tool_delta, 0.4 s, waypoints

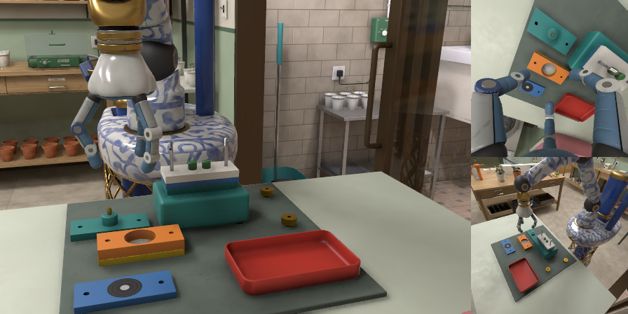R -154 211 660, 1 100 -1, 96 0 29, 72, tips 0 -43 146, 38 22 146, -38 22 146. Base. Camera 365, 0 30 95, 100 -1 0

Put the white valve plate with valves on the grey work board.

R552566475500501500501t500500500i500500500m500500500 B500500500
